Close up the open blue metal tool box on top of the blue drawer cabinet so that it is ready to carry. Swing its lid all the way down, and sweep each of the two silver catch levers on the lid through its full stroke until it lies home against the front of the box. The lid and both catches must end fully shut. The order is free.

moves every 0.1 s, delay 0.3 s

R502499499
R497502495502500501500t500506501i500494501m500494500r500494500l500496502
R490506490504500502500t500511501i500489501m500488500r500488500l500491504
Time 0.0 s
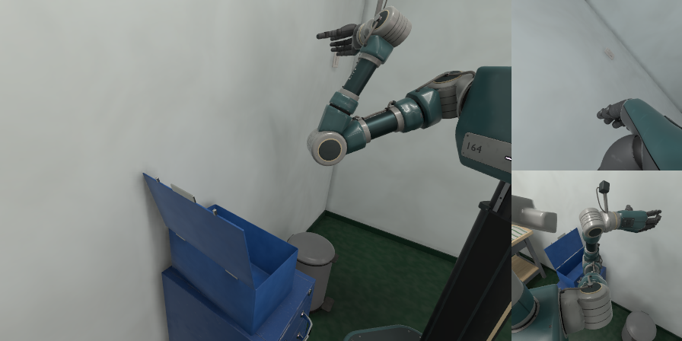C523 R557481475419512558558500581096t515488623i521606624m504606625r487607622l472604602e555555423

R481511483508500503500t500511501i500488501m500488500r500488500
R473515477511500504500t500512500i500488500m500488500r500488500e534547515
R467518472514499504500t500512500i500489500m500488500r500488500l501495503e540548527
R464520470516497504500t500512500i500489500m500488500r500488500l501490503e543543526
R463521469516495503500t500507500i500495500m500493500r500493500l501489503e542536520
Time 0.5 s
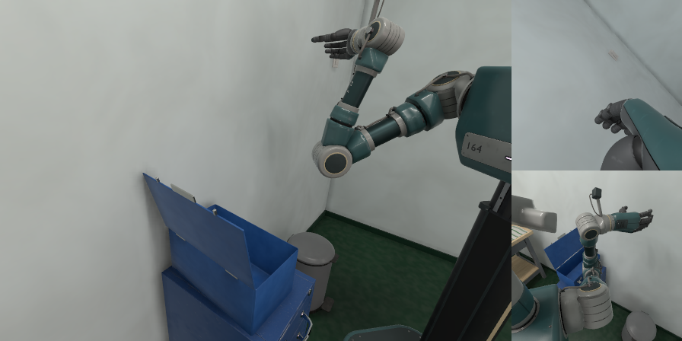C523 R551484470419505558558495581080t515499624i521594626m504595625r488595622l472596606e560563422

R465521469517493503500t500511500i500495500m500498500r500495500l500491501e540530513
R468520471516492503500t500501500i500498500m500498500r500498500l500497500e535524514
R471518474516490503500t500503500i500496500m500496500r500497500l500496500e530517520
R474516477515489502500t501510498i500493499m500495499e526510526
R477516479515488501500t502525495i500487498m500492498r500498500
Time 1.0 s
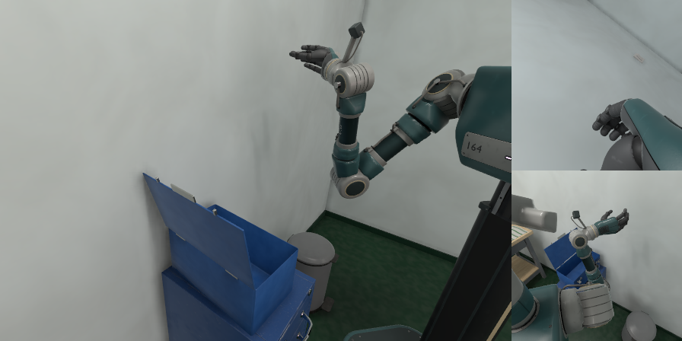C523 R532494455415484550553475581053t515514624i521582626m504583625r488582622l473584609e581584433

R479514480515487501500t500503500i500497500m500498500
R481514481515487501500t499491502i500504501m500501501
R482513482514487502500
R483512483514487502500
R485511485514487501500
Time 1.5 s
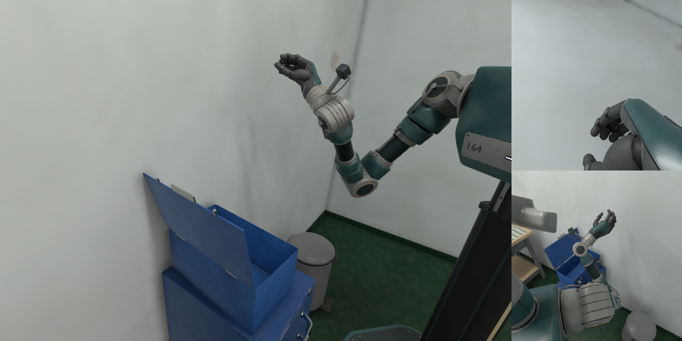C523 R518502443408471526537454581031t516527623i521572625m504576624r488579622l473581609e595589445

R486510485515487501500
R487510485515487501500
R487511485514487501500
R487511485514488501500
R487510485515488501500
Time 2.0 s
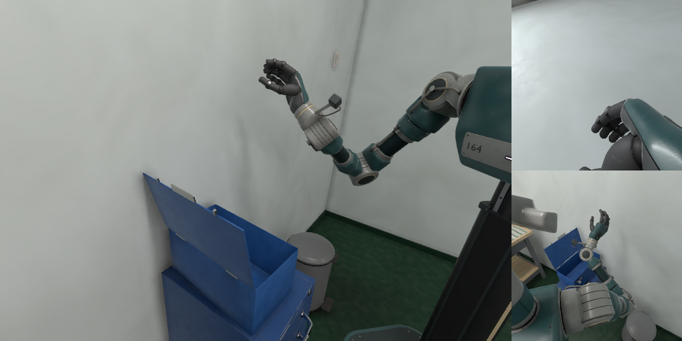C523 R509509433406466496521435573048t515515625i521578626m504578625r488579622l473581609e602586461

R488509485515488501500
R489510485515488500500
R490510485516488500500
R490510484516488500500
R489510484516489499500
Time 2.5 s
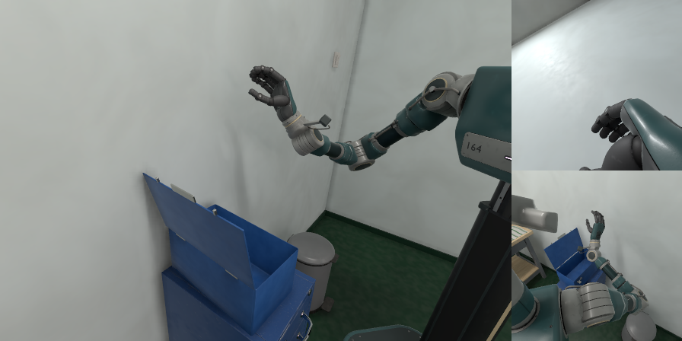C523 R501515425411469467507418557048t515515625i521578626m504578625r488579622l473581609e603577474

R489510483516490499500
R490511482517491498500
R491511482517491498500
R492511482517492497500
R492511481518494495500
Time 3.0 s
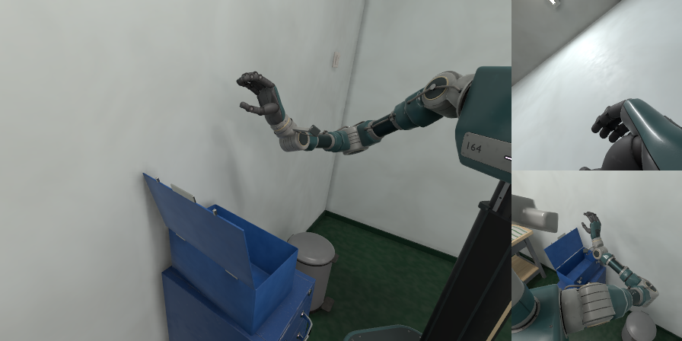C523 R495521416419484443497405531048t515515625i521578626m504578625r488579622l473581609e599566484

R492511480518495494500
R492511479517496493500
R493511479517498491500
R494511480517499491500
R494510480516500490500
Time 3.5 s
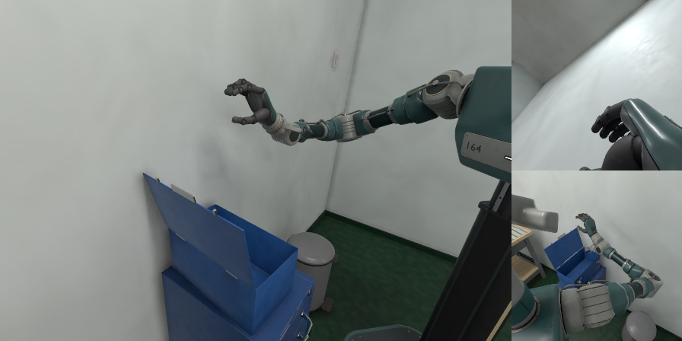C523 R490529406427510433487401500048t515515625i521578626m504578625r488579622l473581609e593555488

R494510480515501489500
R496510479515502488500
R497510479514502487500
R496510480513503486500e486526468
R495509482513504486500e482513472
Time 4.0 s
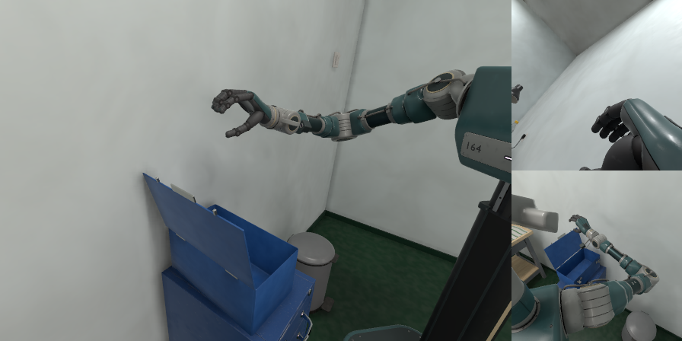C523 R486536396432541440470409472048t515515625i521578626m504578625r488579622l473581609e587554485

R496509482512504485500e479502477
R496509482511503484500e477495480
R496509484510503485500
R497508486509503488500
R499504491506502492500
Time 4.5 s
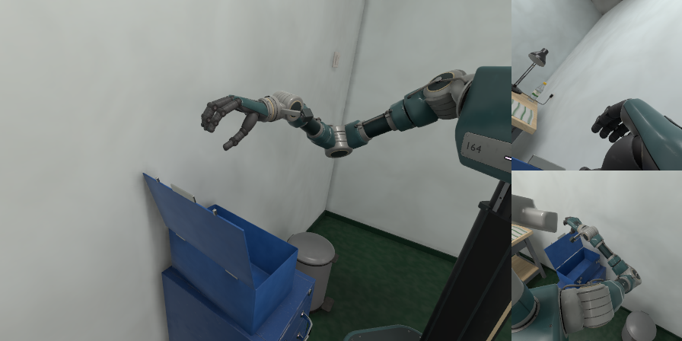C523 R484542387444570456446428456048t515515625i521578626m504578625r488579622l473581609e579564470

hold
R502499499
hold
hold
hold
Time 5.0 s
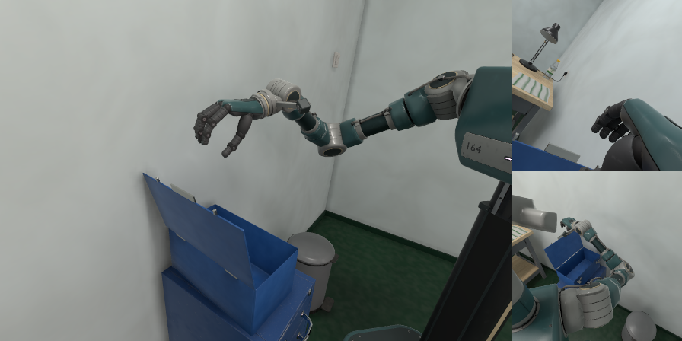C523 R483546383455582465434443451048t515515625i521578626m504578625r488579622l473581609e571561463

R501500498
R502500497
hold
R502499498
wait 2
R494503492
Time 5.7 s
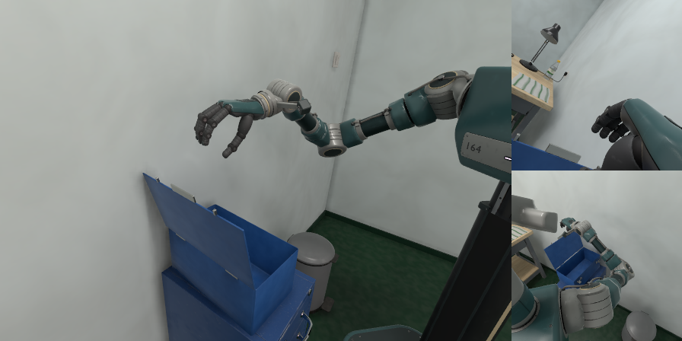C523 R483546383454582465435443451048t515515625i521578626m504578625r488579622l473581609e571561463

R487507485501500499500
R481515478
R479521476501500499500
R482527478501500499500
R487527483501500499500
R492527489
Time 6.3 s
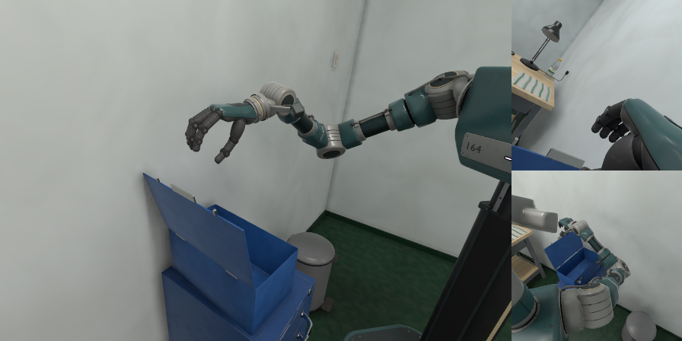C523 R478549378455583466434444450048t515515625i521578626m504578625r488579622l473581609e568561457

R496525494
R500522496
R501520498t500504500i500497500m500497500r500497500l500498500
R502515500t500510500i500491500m500491500r500491500l500492500
R503510502t500514500i500487500m500488500r500488500l500489500
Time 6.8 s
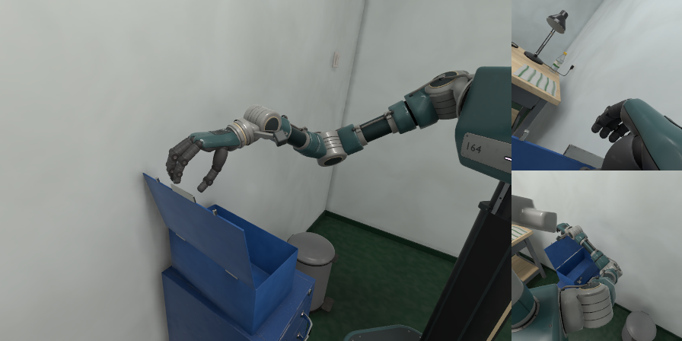C523 R471563370457584467433446449048t515515625i521578626m504578625r488579622l473581609e566565449

R506505505500500501500i500488500m500488500r500488500l500489500
R508501508t501511497i500494498m500497499r500498499l500493500
R511498511499499502500t502523492i500488496m500494498r500496499l500499500
R513499514498499502500t503529488i499485495m500493497r500495499l500498500
R517499519497499502500t502517494i499491498m500494499r500497499
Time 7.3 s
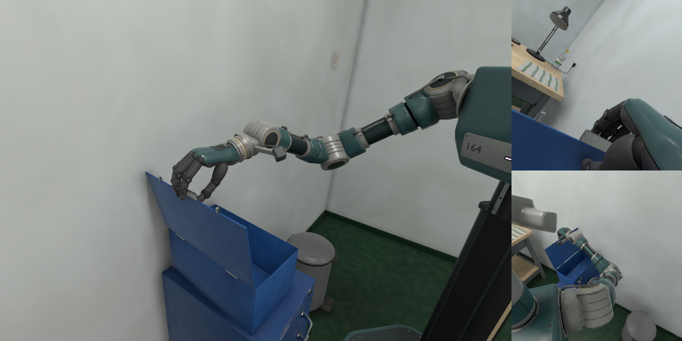C523 R472570371456583467434445449024t515527625i521566626m504567626r488569622l473571609e569568450

R521499524497499503500m500496499r500495499l500498500
R526503530497499504500t502507498l500498500
R529507534496499504500t501503500i500497500m500498500r500498499
R530511535496499504500t500499501i501499500m500499500
R530516535496498504500t500497501i501500500r500499500l500499500
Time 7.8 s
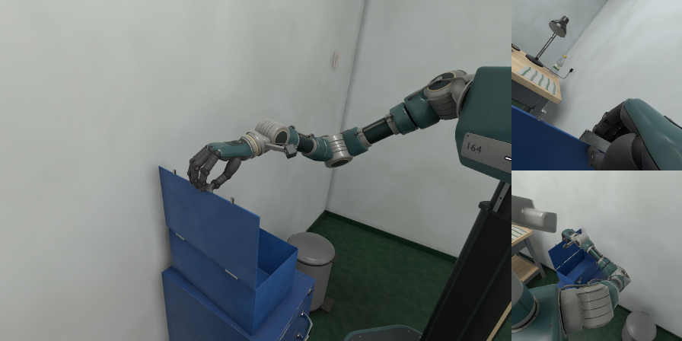C523 R479569379453580463437440450002t515542621i520558623m504562624r487568622l472570610e576569460

R529520533496498504500t500497501r500501500
R528523532496498504500t500496502i500501501
R526527528495498505500t499490502i500506502m500502501r500498500l500498500
R525531527495499505500t500490502
R523534525496499504500t500492501
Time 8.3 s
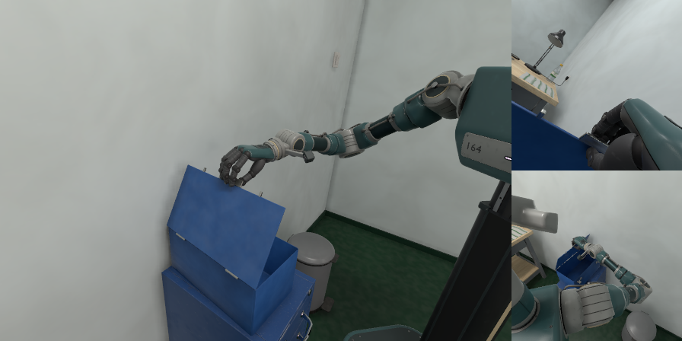C523 R493576397448574457444432453005t516539622i521557624m504561624r487566621l472568610e595567481

R521536522496498504500
R518538519496498504500
R516540515496498504500t500502500
R513536511497498504500t500504500
R509530507497498503500t500505499
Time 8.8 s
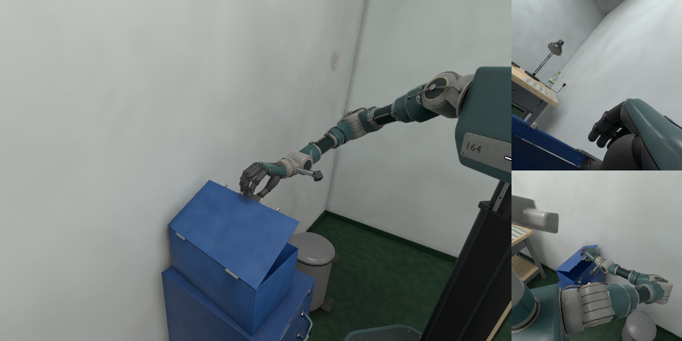C523 R505592411443565450451424457022t515525625i521563626m504563625r487564621l472566610e603551495

R506525504498499502500t500506499
R504521502499500502500t500506499
R503517501t500506499
R502514500500500501500
R502513500
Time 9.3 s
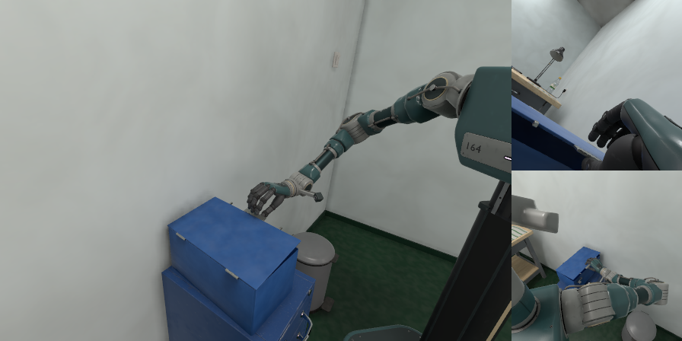C523 R510610417441559445457419461021t515527625i521563626m504563625r487564621l472566610e603556492

R502512500t501504499
R502507499t501502499
R501503499t500498500
hold
hold
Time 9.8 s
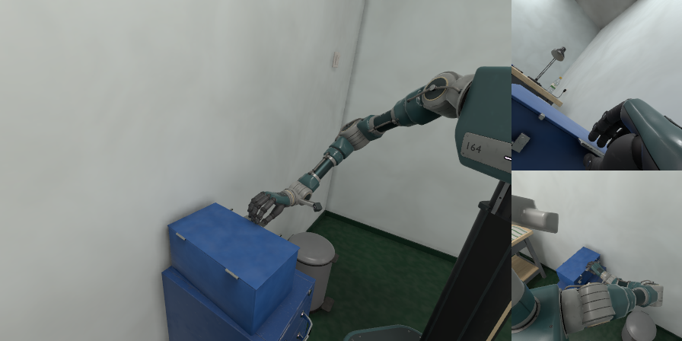C523 R510618418440557444458418461015t515533624i521563626m504563625r487564621l472566610e602561489

R504498504t500496501i500502500m500503500r500503500l500503500
R509495508t500491501i500509500m500509500r500508500l500508500
R516493504t500486500i500515499m500515500r500512500l500512500
R522494495499499500500t500483500i500517500m500516500r500516500l500516500
R528500484t500481500i500517500m500517500r500518500l501515500
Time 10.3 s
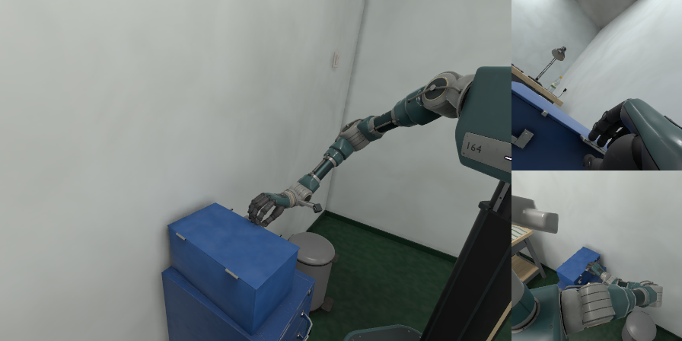C523 R511618418440557445458418461018t515531624i521564626m504564625r487564621l472566610e603561489

R530505476499499501500t500481500i500517500m500517500r500517501l501514498
R529510471499498501500t500485500i500513500m500514500r500514500l501510497
R525511469499498501500r500509500l500508497
R520510469i500503500e503515490
R514508471
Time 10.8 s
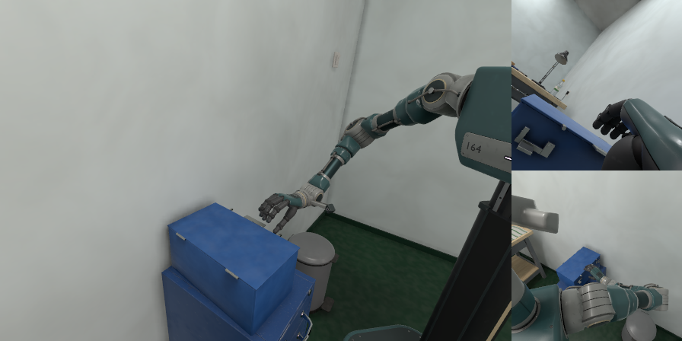C523 R522618414440557443458418461066t515507625i521588626m504588626r487588622l472589609e609560492

R505506475501499500500
R497503479501499499500
R493498484503500497500
R493494488506501494500
R496491490510501491500
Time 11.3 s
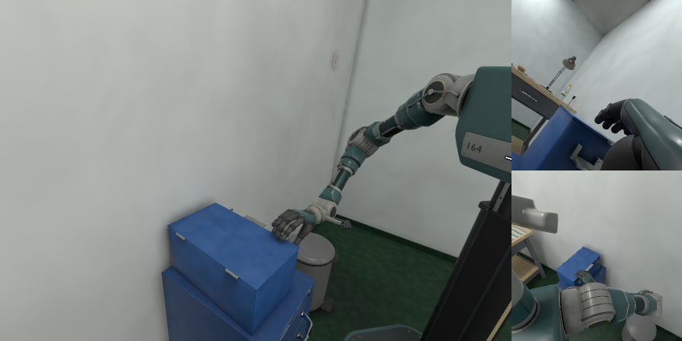C523 R531623399441556442460417461083t515498625i521595626m504596625r487596622l472597606e611568486

R497489490512500489500
R497490491511500489500
R498490489509499491500t500504500
R498490490507499493500e540542463
R498491495509500492500t501506501e538544452
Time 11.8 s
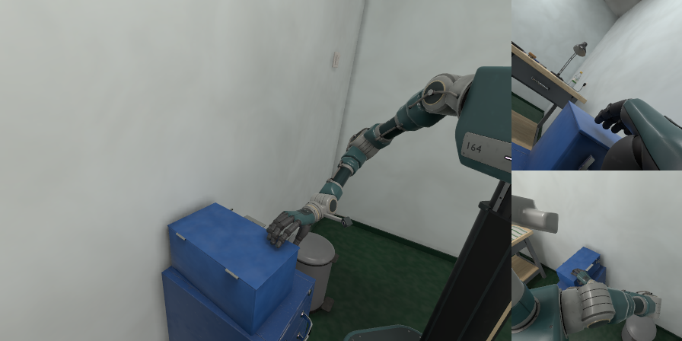C523 R528621393449570450450429451086t515495624i521595626m504596625r487596622l472597606e612570485

R496493498512501489500t502506501e519533456
R493493499514501486500e496520468
R492492498514501486500
R493495498514501486500
R494499498514501487500t499501500
